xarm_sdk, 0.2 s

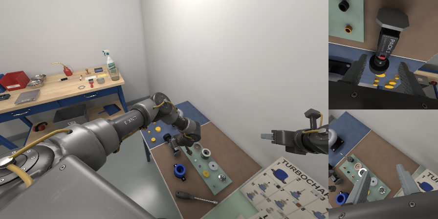R 589 -202 416, 60 22 -77, 34 -94 0, 50. L 569 209 92, 27 42 -87, -83 55 1, 60. Base. Camera 123 40 824, 65 36 -67, 49 -87 0
right.set_servo_cartesian([588.7, -202.4, 415.8, -180.0, -39.8, 20.0])
right.set_gripper_position(389)
left.set_servo_cartesian([568.5, 208.8, 91.7, 179.5, 29.9, -123.8])
left.set_gripper_position(467)
base.move(0.0, 0.0, 0.0)

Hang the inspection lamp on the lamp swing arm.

right.set_servo_cartesian([588.8, -202.3, 415.8, -180.0, -39.8, 20.0])
left.set_servo_cartesian([574.7, 217.9, 63.7, 180.0, 29.7, -123.2])
base.move(0.1, 0.0, 0.0)
